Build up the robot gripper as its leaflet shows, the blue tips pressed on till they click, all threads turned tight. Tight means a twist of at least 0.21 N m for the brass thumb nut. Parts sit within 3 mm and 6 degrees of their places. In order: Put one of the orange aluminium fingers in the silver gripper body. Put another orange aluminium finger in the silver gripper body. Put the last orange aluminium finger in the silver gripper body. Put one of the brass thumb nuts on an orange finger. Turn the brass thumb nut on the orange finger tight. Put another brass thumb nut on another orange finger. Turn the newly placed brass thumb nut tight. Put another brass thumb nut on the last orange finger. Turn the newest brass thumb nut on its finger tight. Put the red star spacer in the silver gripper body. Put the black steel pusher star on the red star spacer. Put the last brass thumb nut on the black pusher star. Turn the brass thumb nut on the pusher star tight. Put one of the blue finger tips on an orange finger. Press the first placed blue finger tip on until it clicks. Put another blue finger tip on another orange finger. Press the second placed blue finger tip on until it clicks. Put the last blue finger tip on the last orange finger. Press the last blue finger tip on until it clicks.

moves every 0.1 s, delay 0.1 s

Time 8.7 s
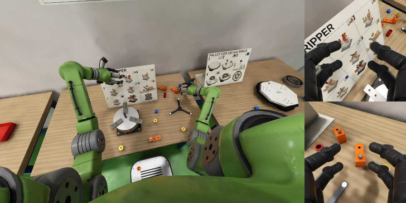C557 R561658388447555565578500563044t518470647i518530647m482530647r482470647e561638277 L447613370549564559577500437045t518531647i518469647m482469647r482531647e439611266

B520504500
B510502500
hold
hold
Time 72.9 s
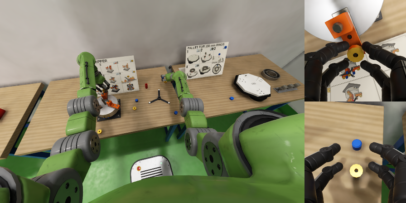C557 R532669432471563572593500538045t518469646i518531646m482531646r482470646e548610311 L407651376500600500401500511019t518518647i518482647m482482647r482517647e429596302

L500499498500444500500i500501500
L500499498500444500500
L500499498500444500500
L500499498500445499500
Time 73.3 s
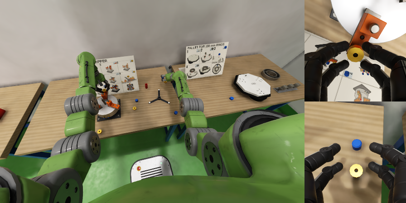C557 R532669432471563572593500538045t518469646i518531646m482531646r482470646e548610312 L407651376500600500419500441019t518518647i518483647m482482647r482517647e429592301

L500499498500445499500
L500499498500444500500i500499500
L500499498500444500500
L501499498500444500500
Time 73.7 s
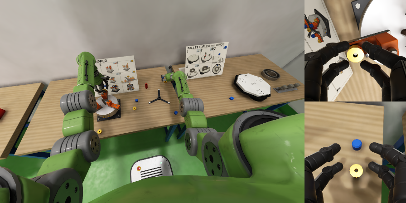C557 R532669432471563572593500538045t518469646i518531646m482531646r482470646e548610312 L407651376500600500500500400019t518518647i518483647m482482647r482517647e429587301

L500498498500444500500
L500499499500444500500
L500500498500444500500
L501500497500444500500r500503501
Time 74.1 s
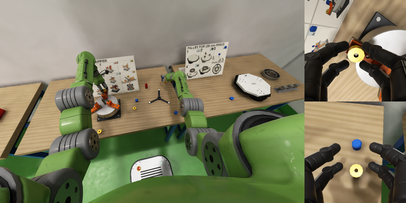C557 R532669432471563572593500538045t518469646i518531646m482531646r482470646e548610311 L406651376500600500574500433019t518518647i518482647m482482647r482515646e429581302

L501499497501444500500
L501498498501444500500
L500499498500444500500
L500499499500445500500
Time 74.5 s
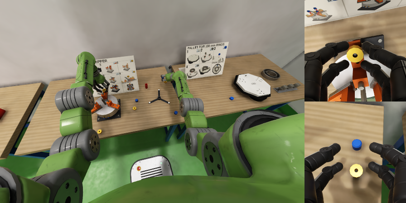C557 R532669432471563572593500538045t518469646i518531646m482531646r482470646e548610312 L407651376500600500600500510019t518518647i518482647m482482647r482518647e429581301

L500500499500447500500t500496500i500503500m500504500r500496500
L501501498500459500500t500494500i500505500m500506500r500494500
L501503498500474500500i500505500m500506500
L500502498500487500500t500497499i500503499m500504499r500496499
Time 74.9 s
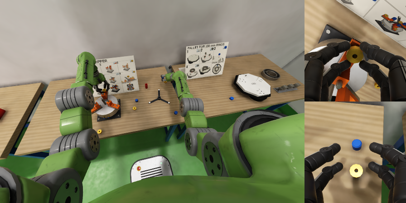C557 R532669432471563572593500538045t518469646i518531646m482531646r482470646e548610311 L407652376500600500571500570012t518513647i518485647m482486647r482514647e429581302

L500500498i500503500
Le501528499
Lm500503499
L500499498500504500500e500505501
